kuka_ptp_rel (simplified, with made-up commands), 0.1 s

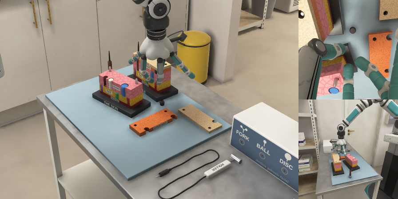R joints 36 47 90 5 41 132, 559 -339 124, 7 2 -100, -99 -16 -7, 24, tips 0 -20 147, 108 -35 133, 12 16 147, -11 17 147, -111 -36 131. Torso joints 821. Base. Camera -431 -963 793, 70 46 -54, 55 -84 0

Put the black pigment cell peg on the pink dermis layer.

PTP_REL {A1 0.21, A2 2.19, A3 -1.74, A4 0.45, A5 -0.29, A6 0.32}
GRIP(23.9)
